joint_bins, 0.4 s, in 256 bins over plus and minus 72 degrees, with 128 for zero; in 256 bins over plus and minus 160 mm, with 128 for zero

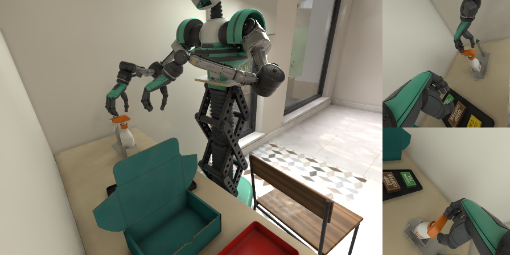R joints 40 30 -40 96 33 -74 24, 550 -123 245, -1 1 -100, 97 26 -1, 42, tips 15 18 124, 21 75 125, 4 75 125, -13 76 122, -28 78 110. L joints 35 45 -33 112 57 -70 3, 488 140 312, 7 -5 -100, -77 63 -9, 29, tips 15 -25 124, 21 -69 126, 4 -68 125, -12 -69 122, -28 -71 109. Torso joints 426. Base. Camera 847 852 571, -54 -73 -42, -78 62 -7

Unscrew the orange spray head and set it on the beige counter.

132 101 126 113 79 84 199 111 128 128 128 128 128 128 128 128 128 128 128 128 128 128 128 128 128 128 128 128 128 128 76 128 128 128 128 128 128 128 128 128 128 128 128 128 128 128 128 128 128 128
